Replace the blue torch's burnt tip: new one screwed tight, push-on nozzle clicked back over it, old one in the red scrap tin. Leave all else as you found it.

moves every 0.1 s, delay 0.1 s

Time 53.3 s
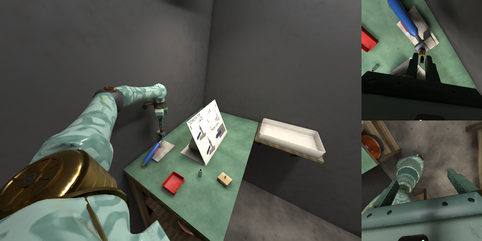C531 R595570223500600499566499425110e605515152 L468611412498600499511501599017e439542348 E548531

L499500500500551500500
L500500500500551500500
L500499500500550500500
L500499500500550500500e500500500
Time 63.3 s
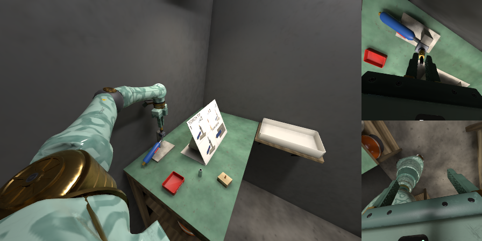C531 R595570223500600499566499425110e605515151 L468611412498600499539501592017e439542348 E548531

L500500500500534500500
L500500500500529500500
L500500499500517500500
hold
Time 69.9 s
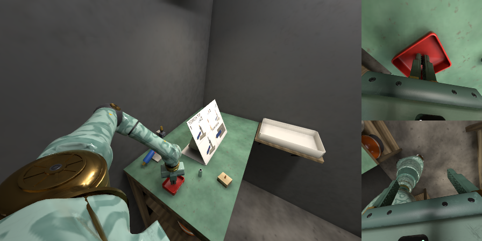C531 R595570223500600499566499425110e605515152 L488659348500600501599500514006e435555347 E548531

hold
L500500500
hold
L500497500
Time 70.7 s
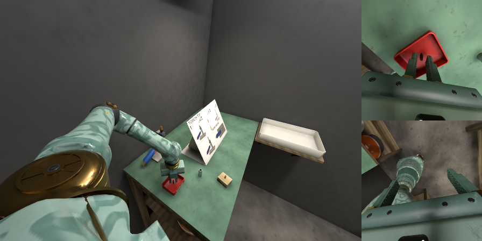C531 R595570223500600499566499425110e605515151 L488654348500600501599500514020e433553346 E548531

L511466500499500500500
L524471501499500500504
L539480503
L550487503500500500504
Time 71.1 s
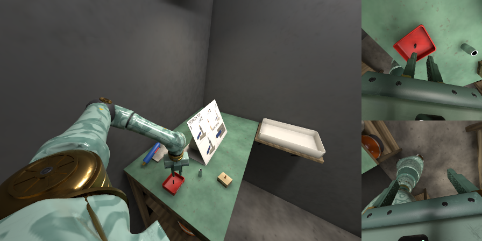C531 R595570223500600499566499425110e605515152 L496641349500600500599500514024e431550346 E548531

L554490503
L555490503500499500500
L554492504
L555493504
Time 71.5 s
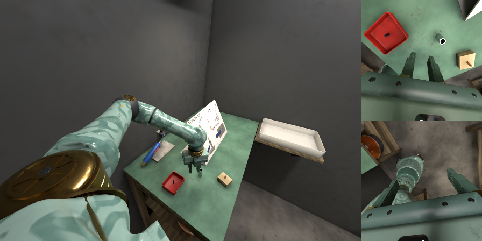C531 R595570223500600499566499425110e605515152 L518637350500600500599500515028e451549350 E548531

L555494503
L555495503500500500503
L554497504
L552499504501499499500
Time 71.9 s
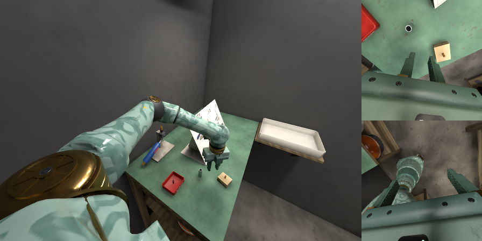C531 R595570223500600499566499425110e605515152 L541635352499600500599501515031e473550350 E548531

L541508503
L529517502
L514521502
L504519502
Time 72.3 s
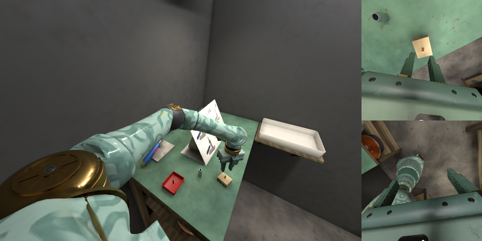C531 R595570223500600499566499425110e605515152 L557639352499600500599501516031e490554344 E548531

L499512502
hold
hold
hold
L499507499500501500500
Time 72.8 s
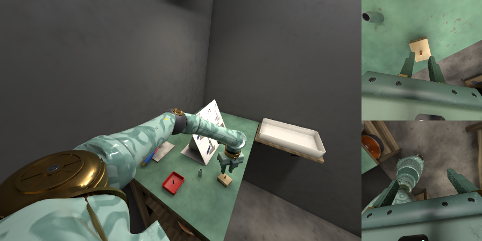C531 R595570223500600499566499425110e605515152 L558643353500600500599500516031e492558342 E548531

L499515497500501500495
L499518497
L499518499500501500496
L499516500
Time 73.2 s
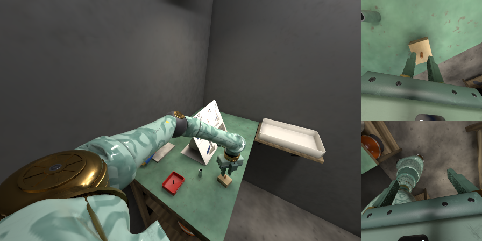C531 R595570223500600499566499425110e605515152 L557648352500600500599500515026e493561341 E548531

L499514500500500500500
L500507499
L500503499
hold
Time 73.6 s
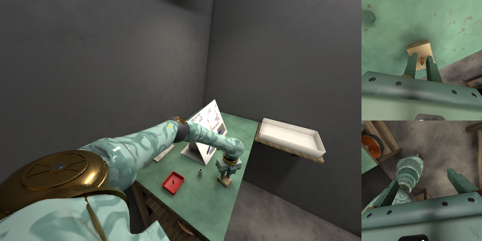C531 R595570223500600499566499425110e605515151 L557654352499600500599501514022e494565340 E548531

L499499500500500500478
hold
hold
L500500500
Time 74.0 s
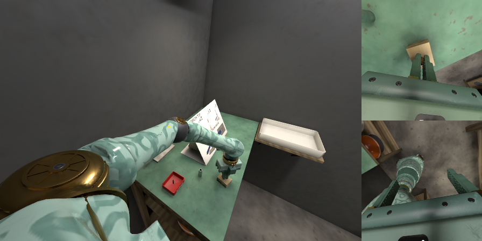C531 R595570223500600499566499425110e605515152 L557654352499600500599501514006e494565340 E548531

hold
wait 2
L500491500
L500481500
L498474500
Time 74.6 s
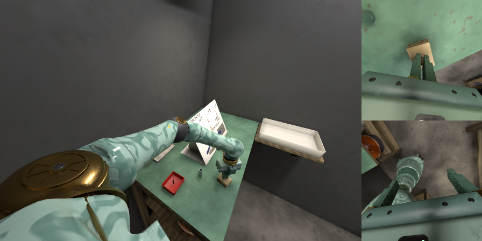C531 R595570223500600499566499425110e605515152 L557653352499600500599500514006e494564340 E548531

L495471502500498500500e492479509
L484469508500494500500
L473467514499489501500
L463469519499486501500
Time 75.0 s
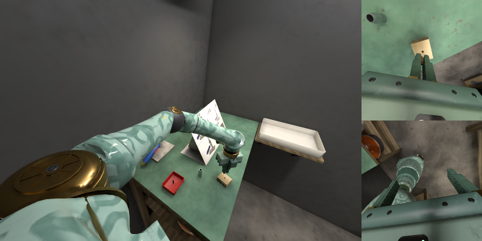C531 R595570223500600499566499425110e605515152 L555641354500600501598500518006e489556344 E548531

L458472522499484500500
L455475523500483500500
L455476523500482501500
L456476523499482501500
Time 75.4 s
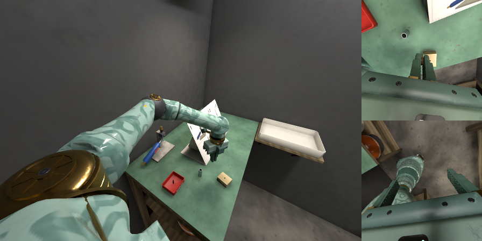C531 R595570223500600499566499425110e605515151 L538629362500600501592499539006e472547350 E548531

L456475523499482501500
L456475524500482501500
L456475525500482500500
L456476526499482500500
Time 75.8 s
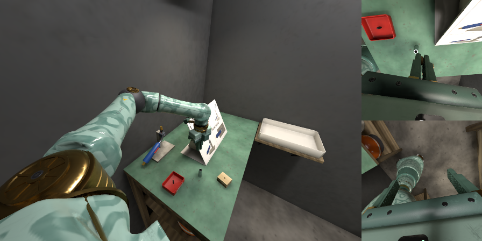C531 R595570223500600499566499425110e605515151 L520619372500600500579500562006e454542351 E548531

L456477526499482501500e468491494
L457478527500482501500e473493495
L457478529500481500500e475496492
L458480530500481500500e480498494
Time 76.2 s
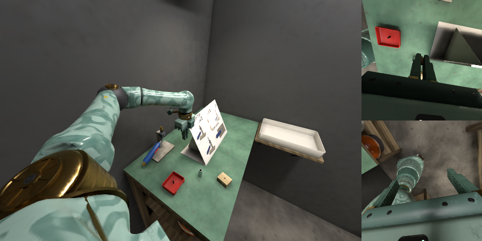C531 R595570223500600499566499425110e605515152 L500608385500600500557500582006e438539348 E548531

L459480532500481501500e486497495
L460480532500481501500e491495496
L461481533500481500500e495496498
L462483534500481500500
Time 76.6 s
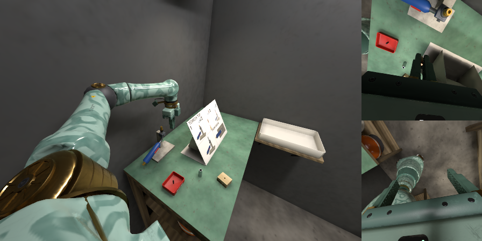C531 R595570223500600499566499425110e605515151 L485601397500600499535501594006e433538346 E548531

L464487533501482501500
L472499526501486501500
L481511519501490501500
L491518511
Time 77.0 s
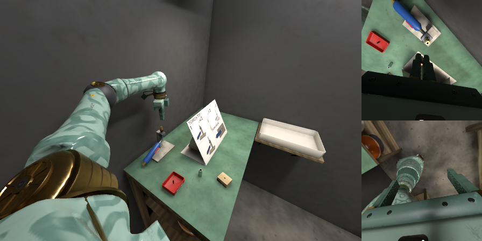C531 R595570223500600499566499425110e605515151 L470597410500600499509501600006e436538347 E548531

L497517504
L500511500500500500500
hold
L500500500
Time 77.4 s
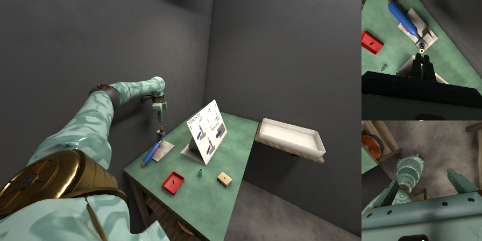C531 R595570223500600499566499425110e605515151 L468602412500600500507500600006e437539347 E548531

hold
L500501500
L500504500
L500507500501500499500
L500509500
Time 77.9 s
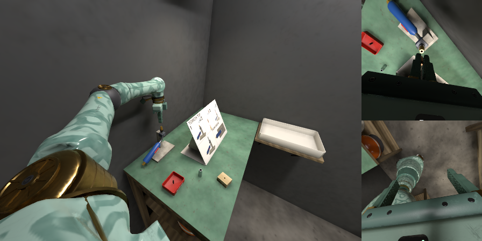C531 R595570223500600499566499425110e605515152 L468604412500600500507500600006e437540348 E548531

L499508500
L500505500
hold
hold
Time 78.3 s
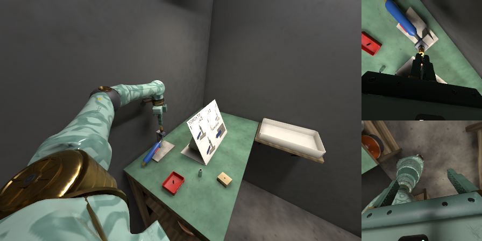C531 R595570223500600499566499425110e605515151 L468607412500600500507500600006e437541348 E548531

hold
L499503499
L499506499
L500507499
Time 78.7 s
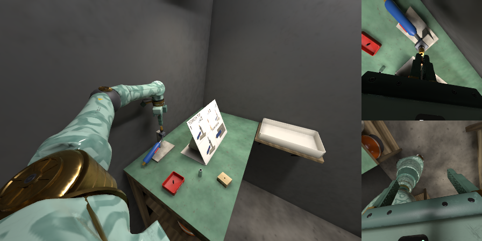C531 R595570223500600499566499425110e605515152 L468608412501600500507500600006e436541348 E548531

L500506499
L500505500
L500504500
hold
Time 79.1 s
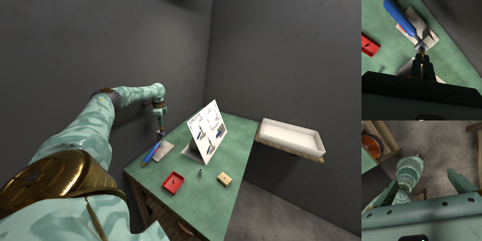C531 R595570223500600499566499425110e605515152 L468610412500600500507500600006e437542348 E548531

hold
hold
L500500500500522500500
L500500500501545500500
L500500499502555500500
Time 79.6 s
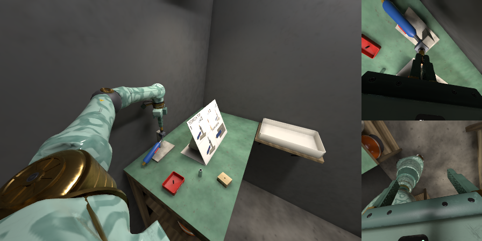C531 R595570223500600499566499425110e605515152 L468611412500600500528500596006e437543348 E548531

L500500499502555500500
L500500499502555500500e498500499
L500500499502555500500
L500500499502556499500
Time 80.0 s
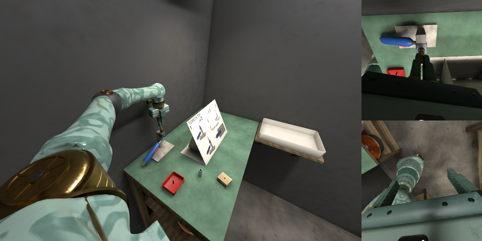C531 R595570223500600499566499425110e605515151 L468611412500600499583500556006e437544348 E548531

L500499499502556499500
L500499499502555499500
L499499499502555499500
L499499499502556499500
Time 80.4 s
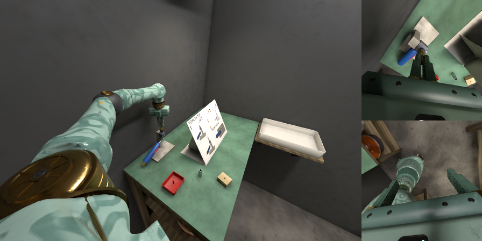C531 R595570223500600499566499425110e605515151 L468611412500600500598500479006e437545348 E548531

L499499499502556499500e496499498
L499499499502555499500
L499499499501553499500
L498499499501545500500
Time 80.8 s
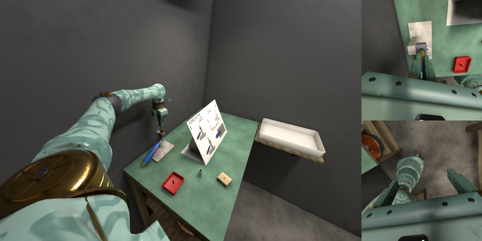C531 R595570223500600499566499425110e605515152 L468611412501600500543500410006e436546348 E548531

L498499499501533500500
L498497500501518500500
L498496500
hold
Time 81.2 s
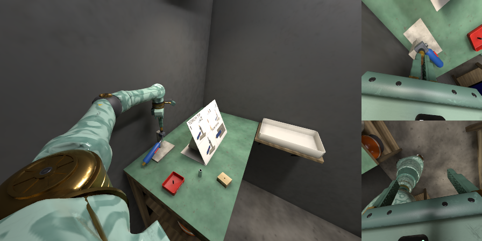C531 R595570223500600499566499425110e605515151 L468611412501600500503500400006e436547347 E548531

hold
L498496500500499500511
hold
hold
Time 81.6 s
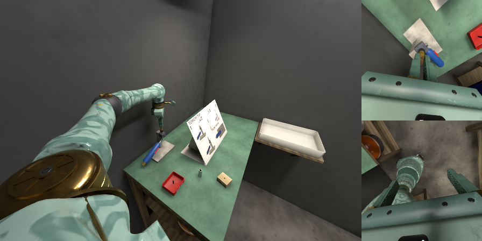C531 R595570223500600499566499425110e605515151 L468611412501600500504500400017e436547347 E548531

hold
L500501500
L500503499
L499504499500489500500
